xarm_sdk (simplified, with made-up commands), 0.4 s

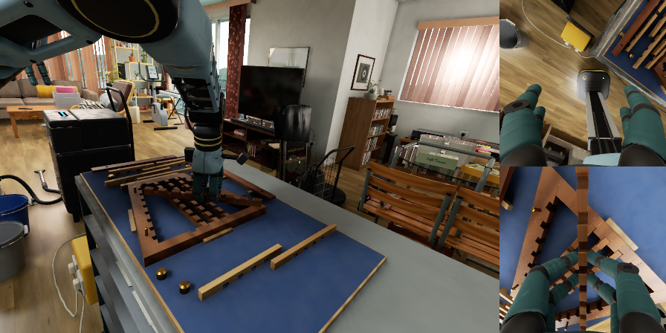R 336 -456 85, 16 2 -99, -97 -17 -16, 6, tips 19 -11 130, 19 12 130, -19 11 130, -19 -11 130. L 385 143 308, 0 0 -100, 0 -100 0, 112, tips 19 66 131, 19 -66 131, -19 -66 131, -19 66 131. Base. Camera -172 -666 372, 91 21 -35, 25 -97 8
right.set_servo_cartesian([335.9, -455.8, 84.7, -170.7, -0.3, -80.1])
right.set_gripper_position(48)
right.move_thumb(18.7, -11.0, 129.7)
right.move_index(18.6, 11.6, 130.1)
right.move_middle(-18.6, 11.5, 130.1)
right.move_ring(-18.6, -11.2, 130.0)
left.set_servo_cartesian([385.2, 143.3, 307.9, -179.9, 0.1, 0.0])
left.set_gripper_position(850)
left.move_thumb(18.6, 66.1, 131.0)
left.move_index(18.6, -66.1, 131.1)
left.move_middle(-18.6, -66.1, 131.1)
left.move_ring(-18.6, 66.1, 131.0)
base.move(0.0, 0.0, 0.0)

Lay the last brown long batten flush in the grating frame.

right.set_servo_cartesian([328.6, -402.0, 84.9, -174.2, 0.0, -100.9])
right.set_gripper_position(0)
right.move_thumb(18.7, 0.0, 124.7)
right.move_index(18.6, -7.4, 120.8)
right.move_middle(-18.6, -7.4, 120.9)
right.move_ring(-18.6, 7.4, 120.9)
left.set_servo_cartesian([385.1, 143.1, 308.0, -179.9, 0.0, 0.0])
base.move(0.0, -0.1, 0.0)
